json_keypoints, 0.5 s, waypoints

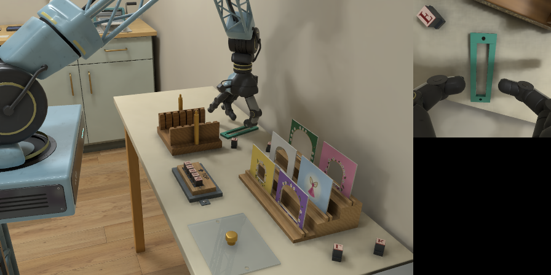R 654 474 839, -1 -1 -100, -41 91 -1, 48, tips 0 -37 158, 30 125 157, 0 34 160, -30 123 158. Camera 274 -733 1378, 19 88 -43, 98 -21 1
{"arm": {"points": [654.6, 474.6, 958.8, 668.0, 442.7, 839.0, 639.9, 504.4, 838.6], "thumb": [0.0, -36.8, 157.8], "index": [30.3, 125.0, 156.6], "middle": [0.0, 34.3, 160.3], "ring": [-30.3, 123.2, 158.4]}}

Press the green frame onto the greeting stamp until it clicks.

{"arm": {"points": [654.7, 474.6, 925.6, 668.4, 443.3, 805.6, 639.7, 505.2, 805.6], "thumb": [0.0, -37.1, 158.1], "index": [30.3, 125.4, 156.4], "middle": [0.0, 34.9, 160.2], "ring": [-30.3, 125.4, 156.8]}}
